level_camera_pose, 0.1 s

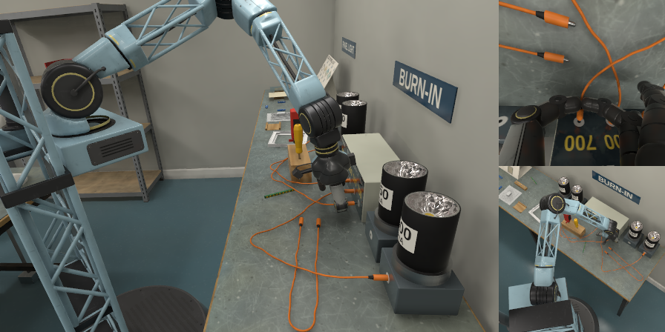R 214 510 778, 22 97 8, 3 -9 100, 0, tips 0 -12 159, 30 102 173, 0 8 161, -30 102 173. Base. Camera 547, -4 43 90, 100 8 0
R553627444522597508503491600000t500500500i500500500m500500500r500500500 B500500500

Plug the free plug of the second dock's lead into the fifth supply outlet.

R555628444522597508503491600000t500505497m500494496
